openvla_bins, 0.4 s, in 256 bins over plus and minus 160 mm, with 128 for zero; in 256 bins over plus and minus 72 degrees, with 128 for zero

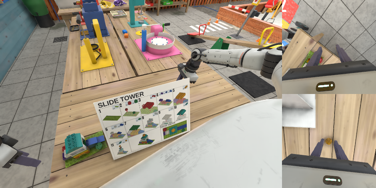R 242 -27 761, -20 66 72, -24 -75 62, 45. L -458 270 470, 0 64 77, -93 -29 24, 62. Base. Head -29 50. Camera 612, 0 -64 -77

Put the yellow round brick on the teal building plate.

128 138 140 128 128 128 89 128 128 128 128 128 128 123 128 128 128 128 128
